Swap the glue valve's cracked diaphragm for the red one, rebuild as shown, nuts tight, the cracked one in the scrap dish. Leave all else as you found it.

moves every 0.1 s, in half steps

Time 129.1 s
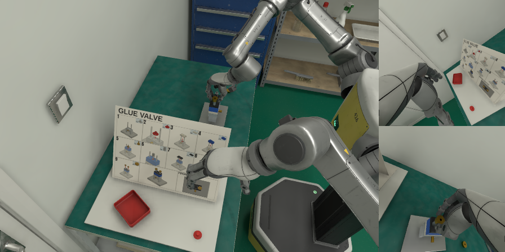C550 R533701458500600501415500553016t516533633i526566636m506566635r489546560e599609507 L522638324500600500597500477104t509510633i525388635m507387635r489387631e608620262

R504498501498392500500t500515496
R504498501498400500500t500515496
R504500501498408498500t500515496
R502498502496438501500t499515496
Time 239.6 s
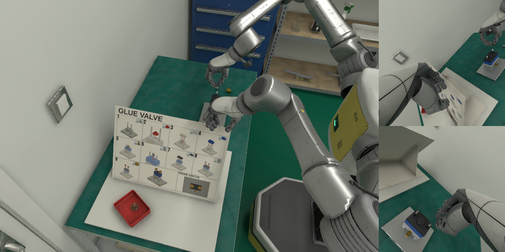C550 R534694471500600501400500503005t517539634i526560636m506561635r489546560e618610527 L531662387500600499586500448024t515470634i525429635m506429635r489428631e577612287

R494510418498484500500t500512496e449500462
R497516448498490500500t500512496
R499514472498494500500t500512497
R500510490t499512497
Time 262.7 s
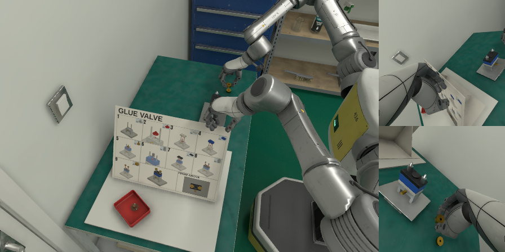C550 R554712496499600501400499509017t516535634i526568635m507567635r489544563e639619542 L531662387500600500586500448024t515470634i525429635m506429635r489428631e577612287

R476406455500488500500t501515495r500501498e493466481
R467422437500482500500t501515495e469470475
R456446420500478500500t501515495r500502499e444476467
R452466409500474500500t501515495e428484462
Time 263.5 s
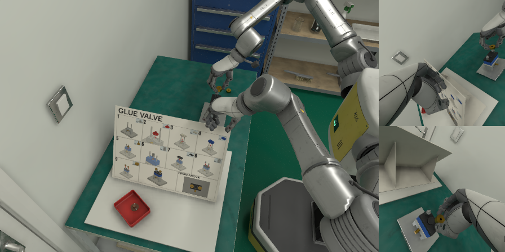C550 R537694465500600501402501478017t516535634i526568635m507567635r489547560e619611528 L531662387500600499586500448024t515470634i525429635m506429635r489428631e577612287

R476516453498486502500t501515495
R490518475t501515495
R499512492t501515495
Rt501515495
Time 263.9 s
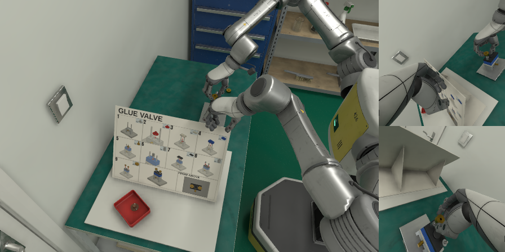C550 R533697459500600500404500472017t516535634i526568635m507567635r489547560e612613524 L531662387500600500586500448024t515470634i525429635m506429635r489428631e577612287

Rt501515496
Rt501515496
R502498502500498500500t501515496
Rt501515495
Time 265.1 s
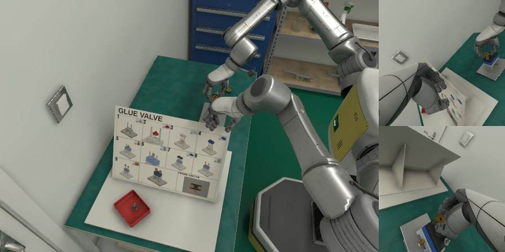C550 R534700459500600500404500471017t516535634i526568635m507567635r489547560e612614525 L531662387500600500586500448024t515470634i525429635m506429635r489428631e577612287

R502506500t501515495
Rt500515495
R502500502t500515496
Rt501515495
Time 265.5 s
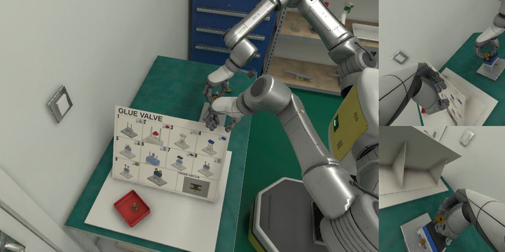C550 R534701459500600500404500471017t516535634i526568635m507567635r489547560e612615525 L531662387500600500586500448024t515470634i525429635m506429635r489428631e577612287

R502498500t501515495
Rt500510497i499495499m500495498
Rt500510497
Rt500511497
Rt500511497
Rt500512497
Rt500512497
R502498500500502500500t500512497
Rt500512497
R502500500500502500500t500512497
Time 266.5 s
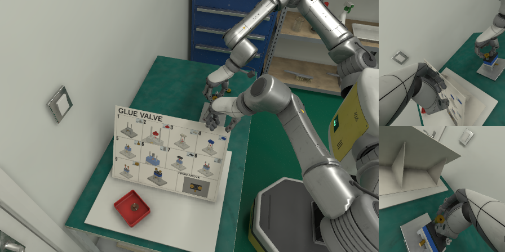C550 R533701459500600500404500472017t516534634i526568635m507567635r489547560e611614524 L531662387500600500586500448024t515470634i525429635m506429635r489428631e577612287

R502500502500504500500t500512497
R504498499500510500500t500512496
R504500499500520500500t500512496e490480477
R504500499500546500500t500511497e479484471
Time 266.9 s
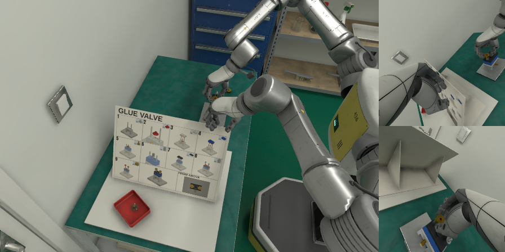C550 R534701459500600500402500479017t516534634i526568635m507567635r489547560e611612523 L531662387500600500586500448024t515470634i525429635m506429635r489428631e577612287

R502500498502578500500t500511497i499494498
R502498498502602500500t500512497m499494498
R502498498502610502500t500514496i498493498m499493498
R500498498502610502500t501516495i498492498m499493497
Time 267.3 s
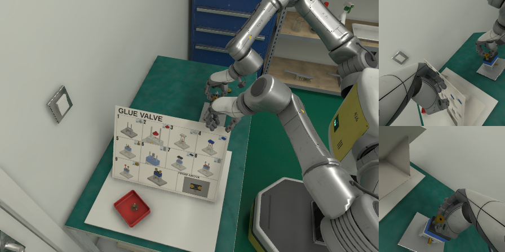C550 R534701459500600499409500542017t516534634i526568635m506567635r489547560e602608510 L531662386500600500586500448024t515470634i525429635m506429635r489428631e577612287

R500500498502610500500t501517495m500493497
R500500500502610500500t501518494
R500500500502610500500t501518494
R500500500502610500500t501518494e450524423
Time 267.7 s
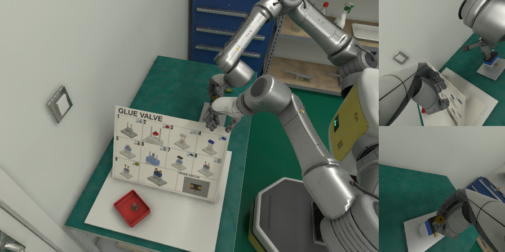C550 R533701458499600500465500594016t516534634i526567635m506566635r489547560e590610494 L531662386500600500586500448024t515470634i525429635m506429635r489428631e577612287

R500500500500610498500t501518494
R500498500500610500500t501518494e459540448
R500500502500610500500t501517494
R500500502500610500500t500517494
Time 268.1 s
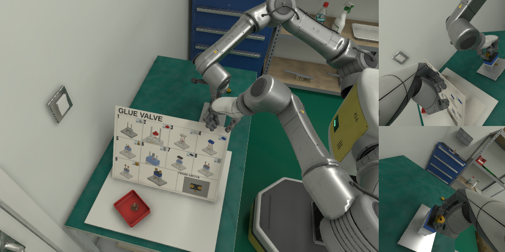C550 R533701458499600500541500591016t516534634i526568635m506567635r489547560e583616484 L531662386500600500586500448024t515470634i525429635m506429635r489428631e577612287

R500500502498610498500t500517494
R500500502498610500500t500517495e481554507
R501500504498610500500t500516495i498491497
R501500504498610500500t500516495
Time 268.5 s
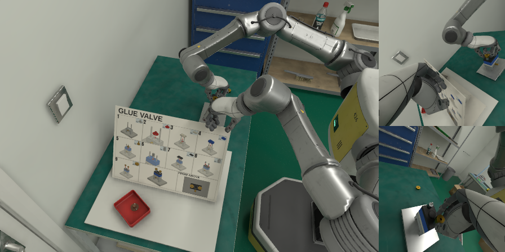C550 R533701458499600501593500536016t516535634i526568635m506567635r489547560e579626486 L531662386500600500586500448024t515470634i525429635m506429635r489428631e578612287

R501500504498610500500t500517495
R501500504498610500500t500517494e516524558
R503500504496610501500t500516495
R503500504496610503500t500516495
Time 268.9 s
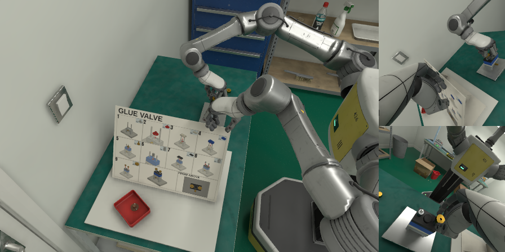C550 R533701458500600502592501460016t516535634i526568635m506567635r489547560e582630497 L531662386500600500586500448024t515470634i525429635m506429635r489428631e578612287

R503500504496610503500t500516495
R503498504496612501500t500516495
R503498504496612501500t500517495
R504500501496612503500t500517495
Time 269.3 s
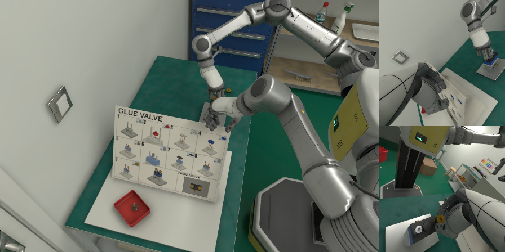C550 R533701459501600501537501407016t516535634i525568635m506567634r489547560e594628515 L531662387500600500586500448024t515470634i525429635m506429635r489428631e578612287

R504500501498610502500t500517495
R504498501496586503500t500517495
R502498502496546503500t500517495
Rt500517495
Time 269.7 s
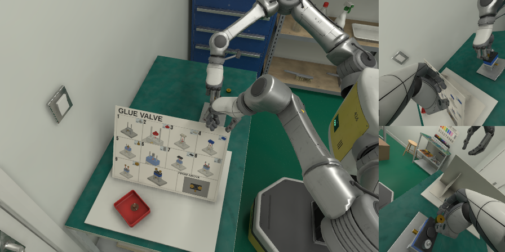C550 R533701459500600500479500402016t516535634i525568635m506567635r489547560e605622524 L531662387500600500586500448024t515470634i525429635m506429635r489428631e578612287

Rt500517494
Rt499511497i499494499m500496499
Rt499506498i500497499m500498499
R502500500500496500500t500500501i500499500m500499500
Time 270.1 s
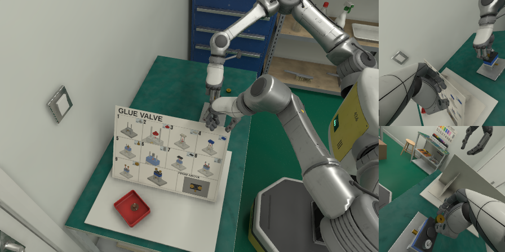C550 R533701459500600500479500402017t516534634i526569635m506567635r489547560e606622524 L531662387500600500586500448024t515470634i525429635m506429635r489428631e577612287

R502500500500490500500t500499500i500500499m500500499
R502500500500482500500i499501500m500501500
R502500500500458500500t500500499
R502498500500424500500t500499500i500501500m500502500
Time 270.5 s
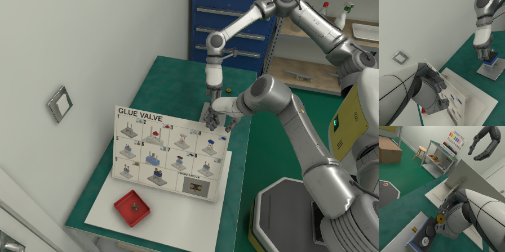C550 R533701459500600500501500400021t516532634i525570635m506569635r489547560e603624523 L531662387500600500586500448024t515470634i525429635m506429635r489428631e577612287

R502500500500400500500t499495500i500505500m500505500
R502500498502390500500t499493500i500506500m500507500r500498505e422534422
R502498498502390500500m500505500r500497507
R503496495502390500500t500498500i500501500r500498508
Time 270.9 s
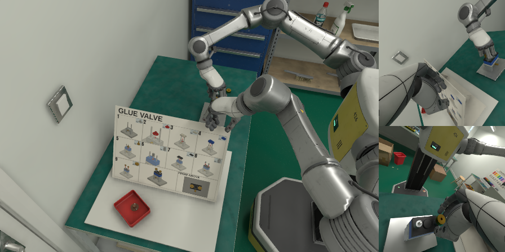C550 R533701459499600499570500429033t514526634i525576635m506575635r489544566e590631510 L531662387500600500586500448024t515470634i525429635m506429635r489428631e577612287

R504498497502390500500i500499500r500499506
R502498498504390499500e450506407
R502496500504390499500r500500502
R502496500504390499500r500500501
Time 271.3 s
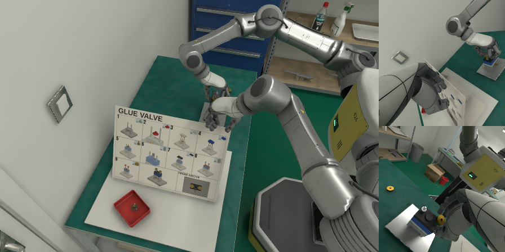C550 R533701459500600499600500499032t515527634i525575635m506575635r489544571e581632494 L531662386500600500586500448024t515470634i525429635m506429635r489428631e578612287

R504498499504390499500e485472438
R504498499502390502500
R504496499502390502500
R502496502502390502500
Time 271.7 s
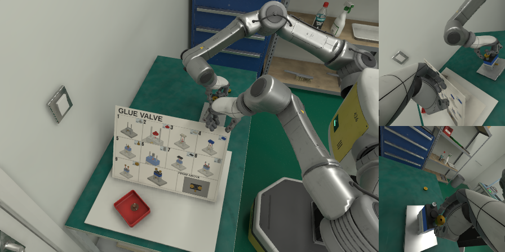C550 R533702459500600499572501569032t515527634i525575635m506575635r489543571e580625486 L531662386500600500586500448024t515470634i525429635m506429635r489428631e578612287

R502496502502390502500e519450491
R500496502502390502500
R502496500502388502500
R502496500500390502500
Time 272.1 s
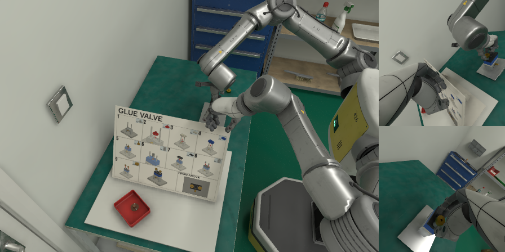C550 R533701458500600500502500600032t515527634i525575635m506575635r489543571e585615488 L531662386500600500586500448024t515470634i525429635m506429635r489428631e578612287

R502498502500390500500
R502498502500390500500e545472559
R504496501498390502500
R504496499498390502500
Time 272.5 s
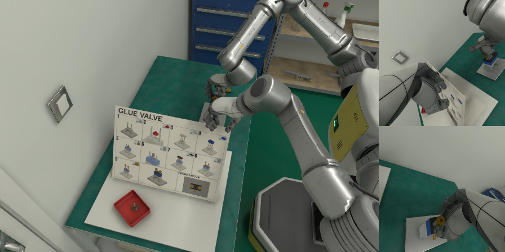C550 R533701459501600500431500572032t515527634i525575635m506575635r489543571e594609499 L531662386500600500586500448024t515470634i525429635m506429635r489428631e578612287

R504498501498390502500e558506589
R504498501498390500500
R504498501498392500500
R504498501496398501500
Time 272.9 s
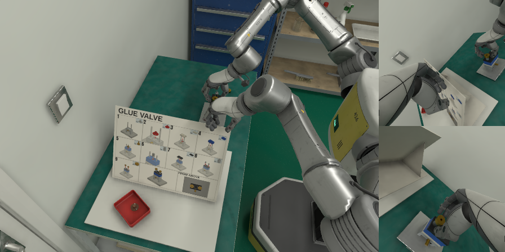C550 R533702458501600502400501504032t515527634i525575635m506575635r489543571e605611517 L531662387500600500586500448024t515470634i525429635m506429635r489428631e578612287

R502498502496414501500e539542564
R500496502494450503500
R500496500496482503500
hold
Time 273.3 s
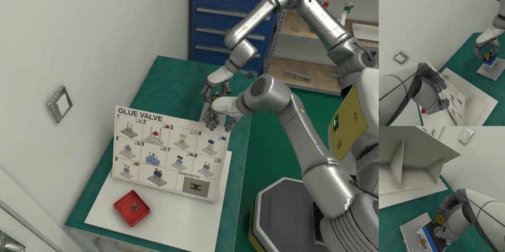C550 R533701459500600501404500473032t515527634i525575635m506575635r489543571e611617525 L531662387500600500586500448024t515470634i525429635m506429635r489428631e578612287

R502498498498500500500
hold
R502498500
Rt500503500i500498500m501499500
Rt501505500i500496500m501496500
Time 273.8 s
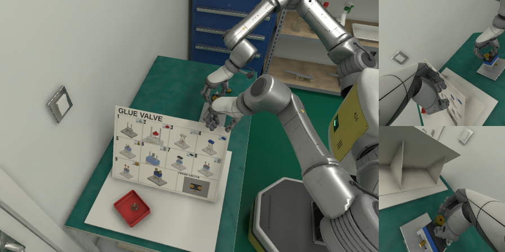C550 R533701459500600500404500473031t515527634i525574635m506575635r489543571e611617525 L531662387500600500586500448024t515470634i525429635m506429635r489428631e577612287

Rt501505500i500496500
Rt501505500i500496500m500496500
R502498500500502500500t500499500i500496500m500496500
R502498500500504500500i500496500m500496500
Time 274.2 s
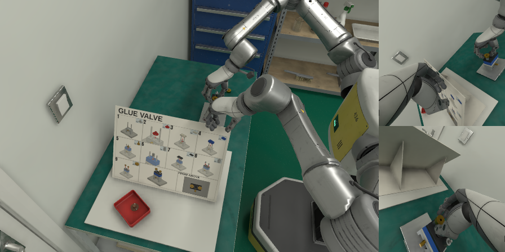C550 R533701459500600500403500474023t515531635i525569635m507570635r489543571e611617525 L531662387500600500586500448024t515470634i525429635m506429635r489428631e578612287

R502498500500508500500i500495500m500496500
R502500500500518500500i500495500m500496500
R504500499500536500500i500501500m500496501
R504498499500568500500i500501500m500496501
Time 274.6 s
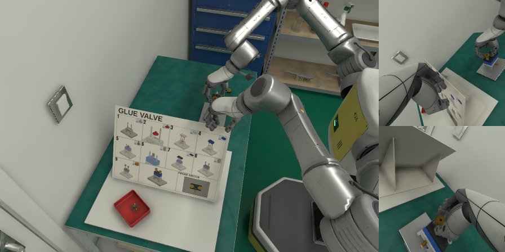C550 R533701459500600499401500487021t515529634i526566636m507566635r489543571e609615523 L531662387500600500586500448024t515470634i525429635m506429635r489428631e578612287

R504498499502594500500t501507499i499496499m499498499e450462423
R502498500502608502500t501514497i499492498m499494497r500500497
R504498497504610501500t502519495i498489497m499492495
R504498499502610500500t501518494i498489496r500500497e435492404
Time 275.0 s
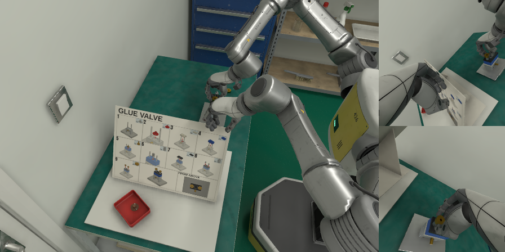C550 R533701459500600499417500555017t516532634i526566636m506565635r489544569e600609507 L531662386500600500586500448024t515470634i525429635m506429635r489428631e578612287

R502498500502610500500t501519494i498488496m500492496r500500497
R502498500502610500500t501518495r500500497
R504498499502610498500t501518494r500500497
R502498500502610498500t501518494r500501497
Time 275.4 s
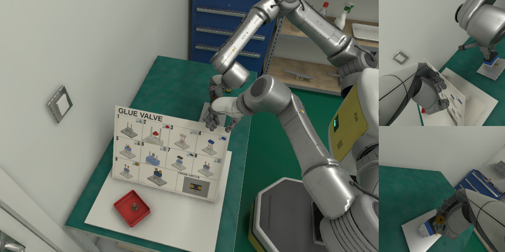C550 R533702459499600499479501598016t516532634i526565635m507565635r489544565e589611492 L531662386500600500586500448024t515470634i525429635m506429635r489428631e577612287

R502498500502610498500t501518494m500492497r500501497e457542449
R502498500500610500500t501518494r500501497
R502498500500610500500t501518494
R502498500500608498500t501518495r500501498
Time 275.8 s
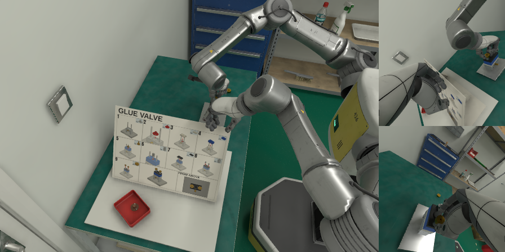C550 R533702459499600500554500584016t516533634i526565636m507565635r489545562e582620485 L531662386500600500586500448024t515470634i525429635m506429635r489428631e577612287

R502498500500608498500t501518495
R502498500498610500500t501518495r500502499
R502498500498610502500t501518494e497540529
R502498500498610500500t501517495
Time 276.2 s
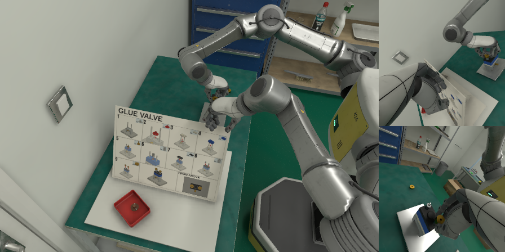C550 R533702458500600501598500522016t516533634i526566636m507565635r489547560e579629489 L531662387500600500586500448024t515470634i525429635m506429635r489428631e578612287

R502498500498610500500t501517495i497488496
R502498500498610500500t501518495m499492497
R502498500498610500500t501518494
R502498500496608501500t501518494e546496579
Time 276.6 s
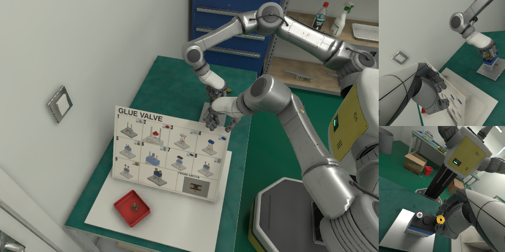C550 R533702458500600502585501447016t516533634i526566636m506565635r489547560e584632502 L531662387500600500586500448024t515470634i525429635m506429635r489428631e578612287

R502498500496610503500t501518494m500493497
R502498500498610502500t501518494
R500498500498610502500t501518494i498488496
R500498500496608503500t501519494m500494497
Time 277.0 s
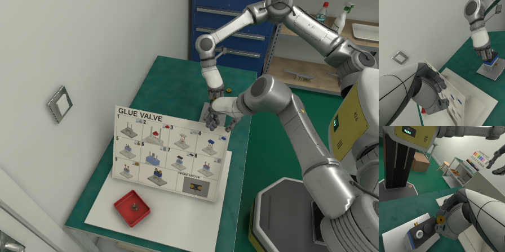C550 R533702458501600502523502403016t516532634i526565636m507564635r489547560e597627517 L531662387500600500586500448024t515470634i525429635m506429635r489428631e578612287

R502498502496596503500t501519494e562462544
R502498500496558503500t501519494m500494498
Rt501519494
Rt501519494
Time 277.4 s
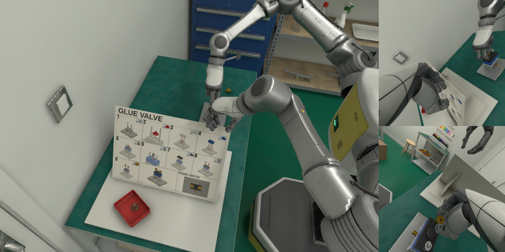C550 R533702458500600500478500402016t516532634i526564636m507565635r489547560e605622523 L531662387500600500586500448024t515470634i525429635m506429635r489428631e578612287

R502498500t501519494
Rt500513497i498493498m500496499
R502498500500498500500t500503499i500498499m500499499
R502498500500494500500t500499500i500501500m500500499
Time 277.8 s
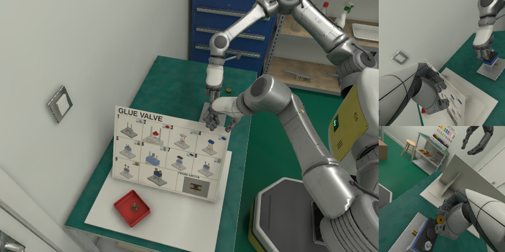C550 R533702458500600500480500402018t515531634i527565636m507565636r489547560e605622523 L531662387500600500586500448024t515470634i525429635m506429635r489428631e577612287

R502498500500484500500m500501500
R502498500500466502500t500499500m500501500
R502500500500434500500i500501500m500501500
R502500500502406500500t499497500i500503500m500504500
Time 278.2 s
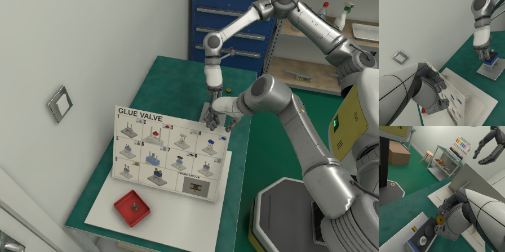C550 R533702458500600500513500401021t515529634i527567636m507567636r489547560e601626521 L531662387500600500586500448024t515470634i525429635m506429635r489428631e578612287

R502500500502392500500t499493499i499509499m500510499r500498504
R502498500502390500500t499494500r500497507
R504498497502390498500t500498500i499505500m500505500r500497507
R504498497502390500500t500502500r500499506e437516405
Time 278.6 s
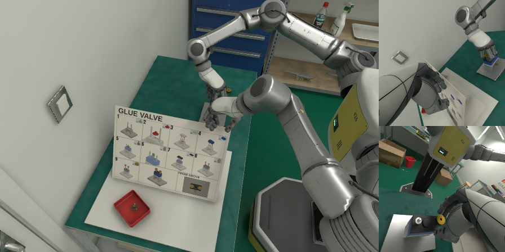C550 R533702458499600499579500439035t514524634i526575635m507576635r489544567e587632507 L531662387500600499586500448024t515470634i525429635m506429635r489428631e578612287

R504498497502390500500r500500504
R502496500504390499500m500499500r500500503
R502498500504390499500
R502498500504390499500e483476434
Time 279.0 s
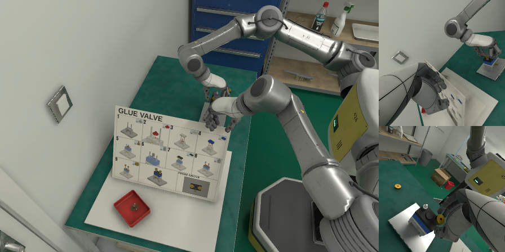C550 R533702458500600498599500512033t515526634i526575636m507575635r489544571e580632492 L531662386500600500586500448024t515470634i525429635m506429635r489428631e578612287

R504498501504390499500
R504496501502390502500
R502496502502390502500
R503496504502390502500e516450487
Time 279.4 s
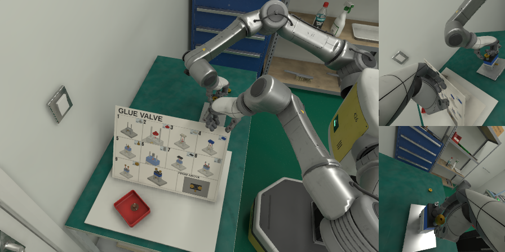C550 R533702458500600499562501579033t515526634i526575636m507575635r489544571e580623485 L531662386500600500586500448024t515470634i525429635m506429635r489428631e578612287

R502496502502390502500
R502496502502390502500
R502496502500390502500
R503498504500390500500
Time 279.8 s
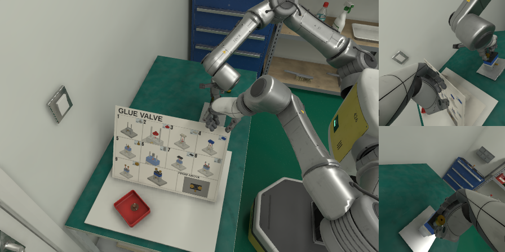C550 R533702458500600500488500599032t515526634i526575636m507575635r489544571e586613489 L531662386500600500586500448024t515470634i525429635m506429635r489428631e578612287

R504498501500390500500e542468554
R504496501500390502500
R504496501498390502500
R502498502498390500500
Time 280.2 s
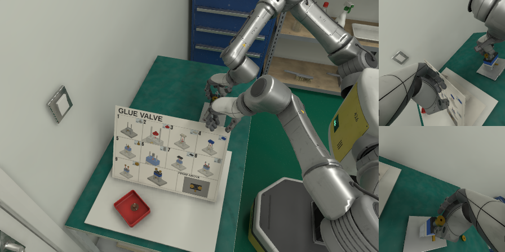C550 R533701458501600500422500562032t515526634i526575636m507575635r489544571e596608502 L531662386500600500586500448024t515470634i525429635m506429635r489428631e577612287

R502498502498390500500e560514591
R505498503498392502500
R505498503496396501500
R504498501496406501500
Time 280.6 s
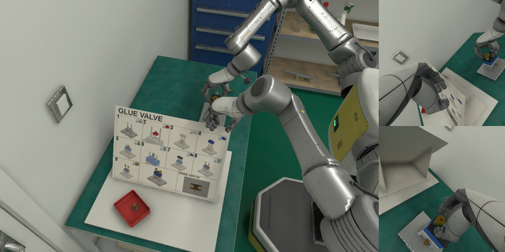C550 R533701458501600501400501492032t515526634i526575636m507575635r489544571e607613520 L531662387500600500586500448024t515470634i525429635m506429635r489428631e578612287

R500498502496438503500
R500498502
hold
hold
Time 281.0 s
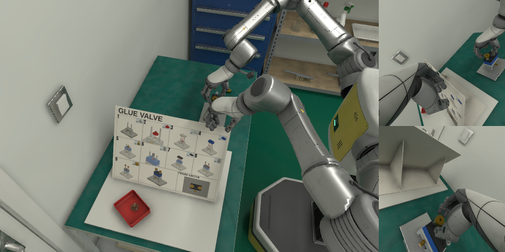C550 R533701459500600501404500473032t515526634i526575636m507575635r489544571e611617526 L531662387500600500586500448024t515470634i525429635m506429635r489428631e577612287

R502498500498500500500
hold
Rt500502500i500496500m500497500
Rt501504501i500494500m500495500
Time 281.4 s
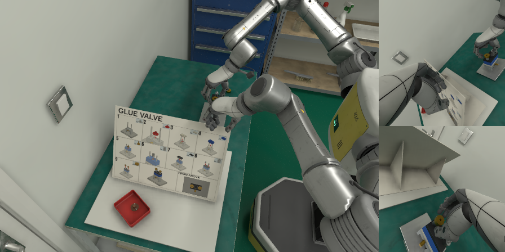C550 R533701459500600500404500473030t515527634i526573636m507574635r489544571e611618526 L531662387500600500586500448024t515470634i525429635m506429635r489428631e577612287

Ri500494500m500495500
Rt501504500i500494500m500495500
R504498499500502500500t501505500i500494500m500495500
R504498499500504500500t500503500i500494500m500495500e494492491
